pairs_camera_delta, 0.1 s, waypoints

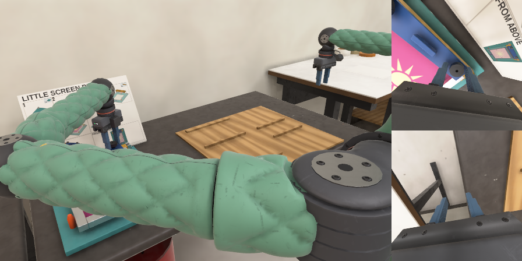R 619 -239 1381, 5 89 44, -85 27 -45, 44. L -316 49 1071, 6 90 44, 42 -42 81, 42. Base. Camera 1322, -5 -89 -45

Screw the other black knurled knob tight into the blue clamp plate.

R: position x=+0 y=+0 z=+0 rotation rx=+0.1 ry=-0.1 rz=+0.1 | L: position x=+0 y=+0 z=+0 rotation rx=-2.1 ry=-33.4 rz=-16.6 | base forward=+0 left=+0 turn_left=+0.0
